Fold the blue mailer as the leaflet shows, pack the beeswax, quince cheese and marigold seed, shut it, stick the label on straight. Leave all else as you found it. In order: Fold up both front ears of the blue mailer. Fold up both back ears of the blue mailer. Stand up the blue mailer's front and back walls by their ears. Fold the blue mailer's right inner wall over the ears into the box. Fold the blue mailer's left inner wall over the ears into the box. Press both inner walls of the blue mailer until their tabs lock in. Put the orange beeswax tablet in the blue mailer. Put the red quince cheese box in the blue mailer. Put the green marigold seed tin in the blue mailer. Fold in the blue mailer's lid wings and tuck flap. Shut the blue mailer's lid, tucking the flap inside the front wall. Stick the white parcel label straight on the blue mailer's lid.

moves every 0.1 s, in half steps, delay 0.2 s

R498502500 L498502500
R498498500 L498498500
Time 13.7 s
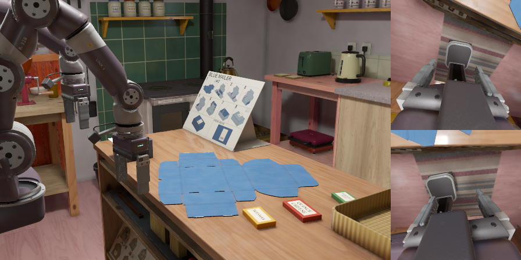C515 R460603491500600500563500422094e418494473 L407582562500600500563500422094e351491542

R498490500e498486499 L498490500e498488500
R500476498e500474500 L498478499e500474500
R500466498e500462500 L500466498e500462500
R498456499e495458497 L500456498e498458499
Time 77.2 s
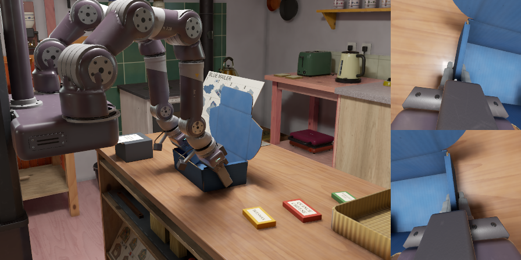C515 R524625549545586524546501411016e492508530 L498625600546586523545499411017e457509582

R548516528 L543514527501498498500
hold
hold
hold
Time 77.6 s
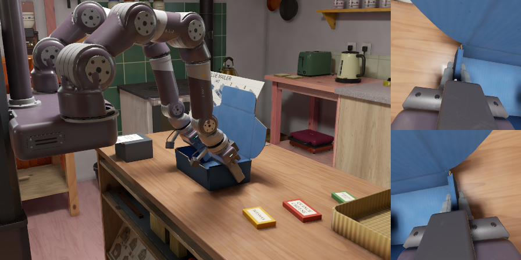C515 R534625555546585525547500412017e494510530 L509625606547585524546500411017e459512585

R510504506 L505502505
R508496508 L507496503
L505496503
R500500502
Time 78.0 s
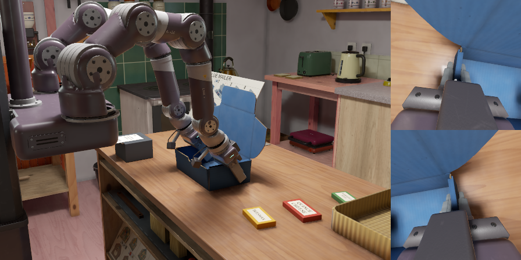C515 R535625556547584525547500412017e495510530 L509625606548584525546500411017e459512585

hold
L495500497501500498497
L497500497502500500509
L500502498
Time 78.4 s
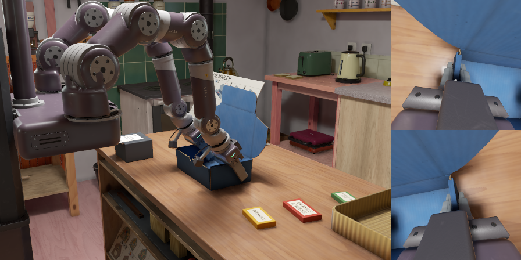C515 R536624557548584526547500412017e494509530 L510624607548584525546500411017e459511584

hold
hold
R498502499500500500492 L498500499500500498492
R498500499
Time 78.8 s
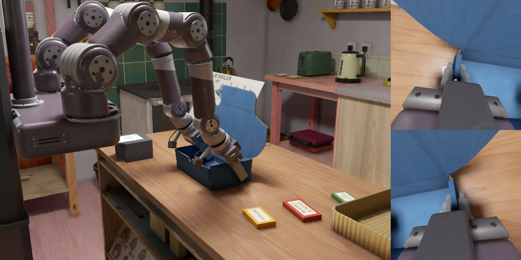C515 R536624557548584526547500412017e494509530 L510624606548584525546500411017e459511584

L499500496
L501500494500502500500
L501500494500502500496
R499500504
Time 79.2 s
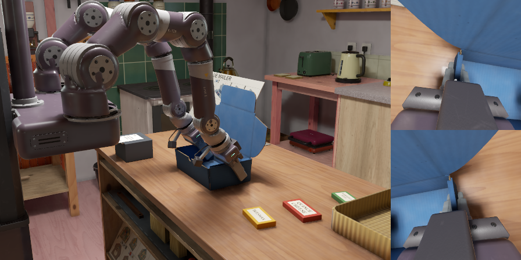C515 R536624556548584526547500412013e494509530 L510624607548584526547500412013e459511584

hold
hold
hold
R500504500500502500510 L499504496498502500510
R501510498500502500504 L498508500498502500504
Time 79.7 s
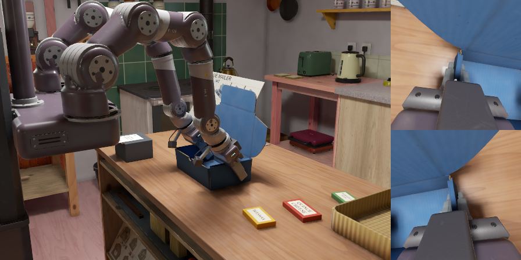C515 R536624556548584526547500412013e494509530 L510624607548584526547500412013e459511584

R501516496 L497516503
R499522496 L496522501
R499530496 L498528500500502500500
R499538496 L498536499
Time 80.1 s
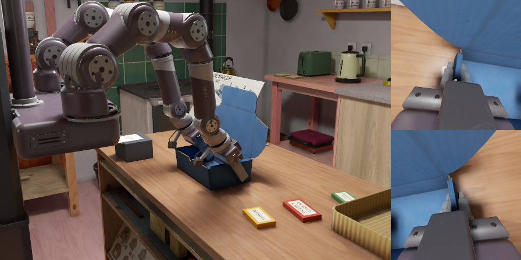C515 R536624556548584525546500411017e495510530 L510625607548584525547500412017e459512585

R500546498 L498544499
R500552498 L498552499
R500552498
L500550500
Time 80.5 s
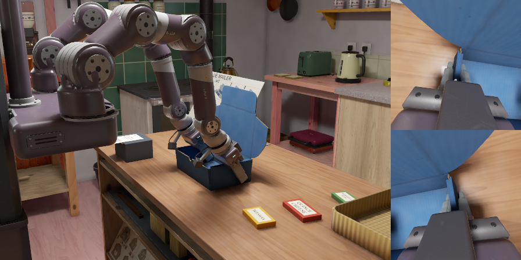C515 R536626556547585525546501411017e495512530 L510626607548584524546499411017e460514585

R502548500502500491500
R502544500 L502542501
R504524499 L500524502
R504506499 L500506502
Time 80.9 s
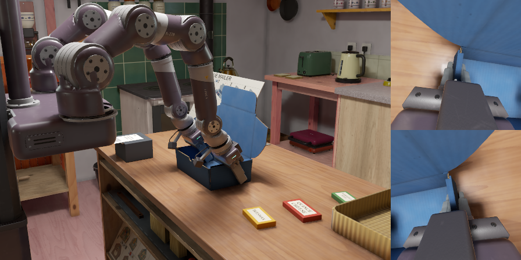C515 R536626556544586524546501411017e496512530 L510627606546586523546499411017e460514586

R504502501 L502502501
L502504501
hold
R500510500
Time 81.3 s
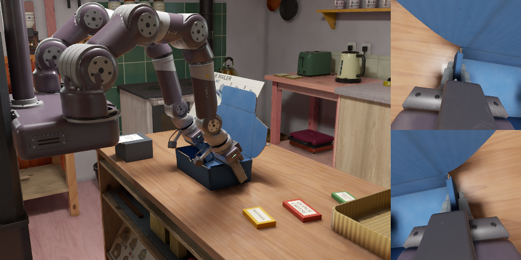C515 R536625556545586524546501411017e495510530 L510626606546586523546499411017e459512585

L498508499
R498502499501498496500 L493500497503498497500
R493494496501496496500 L485492495503496497500
R478494487 L470492487501496498500
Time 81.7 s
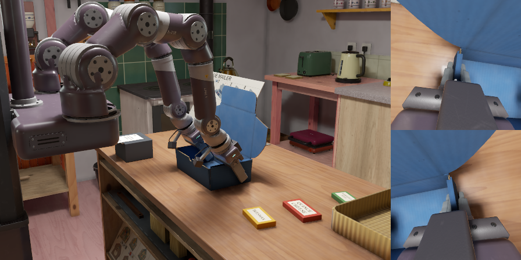C515 R536625556547585525546500411017e495510530 L510625607548585524546499411017e459512585

R466496479 L463496482
R476500479 L471502490
R492506485 L484508502
R503516493 L495516505
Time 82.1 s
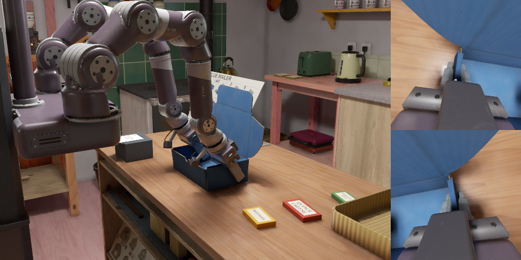C515 R532624554548584526548500412017e493508530 L505624605548584526548500412017e458509583

R503524493 L497524505
R500530492 L495530505
R500540492 L495538503
R500546492 L495546503
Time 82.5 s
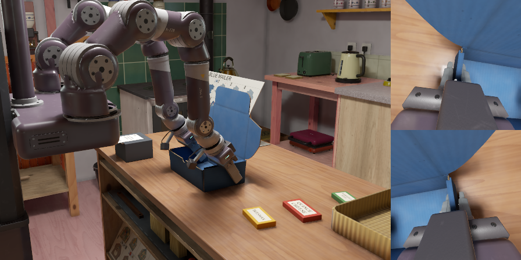C515 R532624554548584526548500412017e493509529 L504625604549584526548499412018e458510583

R500552492 L495550503
R501550494 L497550505
L497548505
hold
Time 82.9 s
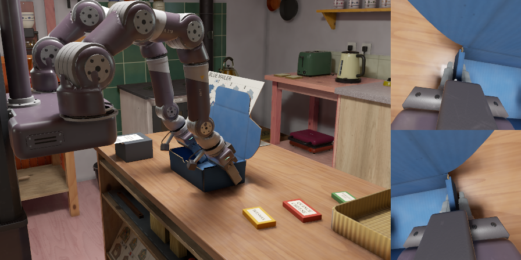C515 R531626554547585526548500412017e494511530 L504626604548584525548499412017e459512584

R505542495 L499542504
R505524495 L499524506
R505506495 L499506506
R505502495 L499502506
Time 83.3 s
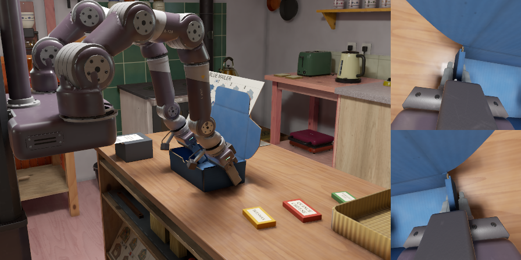C515 R531626553544586525548500412017e494511530 L503626604546586523548499412017e459512584

hold
hold
hold
R503502495 L499502504
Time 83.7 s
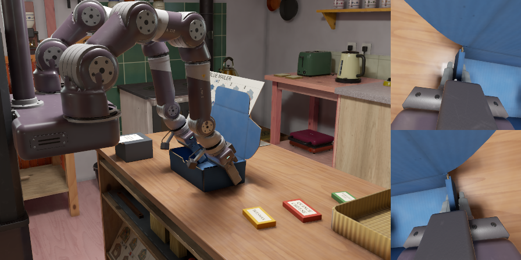C515 R531626553545586525548500412017e494509529 L503626604546585524548499412017e458510584

R503496495 L499496504
R504496493 L497496507
R509500494 L498500511
R528502504 L520502522
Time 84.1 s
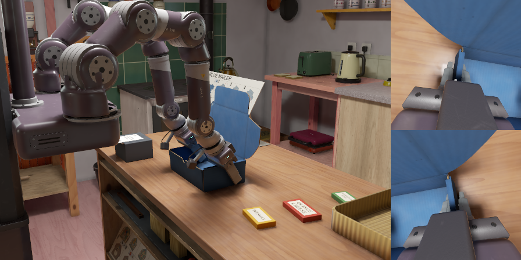C515 R531625553546585525548500412017e493509529 L503625604547585525548499412018e458510583

R551504517502502500500 L545504534501502498500
R563504522502502500500 L559504539
R561504523502502500500 L557504540500502500500
R537504510 L533502527
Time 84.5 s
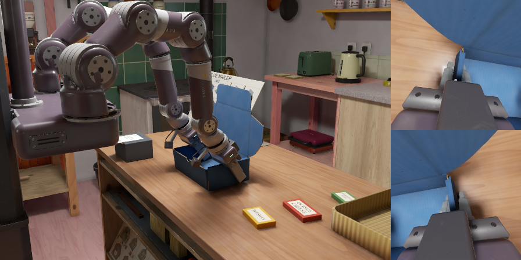C515 R536624556548584525548500412018e495510529 L508624607548584526547500412018e459511585

R516502498 L510502514501502498500
hold
hold
hold
